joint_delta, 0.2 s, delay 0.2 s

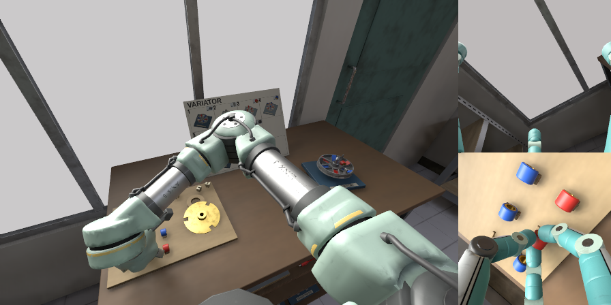R joints 92 8 -105 118 -151 106 88, 438 15 37, 40 -4 -91, -91 12 -41, 8, tips 0 -7 145, 13 6 147, -13 7 146. L joints 17 62 48 143 -132 93 -94, 398 392 412, 98 -20 -7, -21 -98 -5, 142, tips 0 82 147, 71 -41 147, -71 -41 147. Torso joints 357. Base. Head -30 36. Camera 101 -41 547, 70 -40 -59, -50 -87 0

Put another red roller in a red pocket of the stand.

R570575547565567515452492t500506497i487495494m512495494 L501501499501499500502500 B500500500 E501500
